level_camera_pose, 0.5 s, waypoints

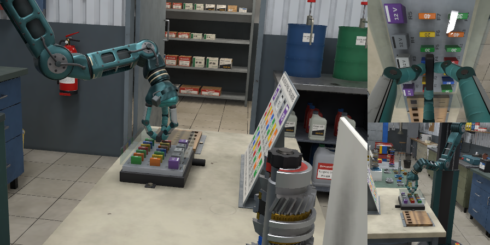R -49 369 1296, 0 100 0, -79 0 61, 31, tips 0 -12 151, 13 8 151, -38 22 152. Base. Camera 480, 1 25 97, 100 -5 0
R488592574500600500421500561031t500500500i500500500m500500500 B500500500

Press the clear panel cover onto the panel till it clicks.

R488595574499600501421499561016t501531477i460477461m547475473
